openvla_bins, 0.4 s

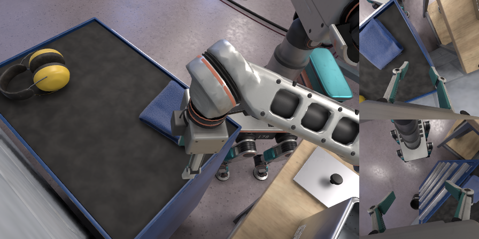R 177 -410 788, -10 55 83, 5 84 -55, 144. L 16 80 567, -15 52 84, 10 85 -51, 67. Camera 1596, 10 -55 -83

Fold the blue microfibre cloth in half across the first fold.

128 128 128 128 128 128 255 149 91 172 160 73 63 68
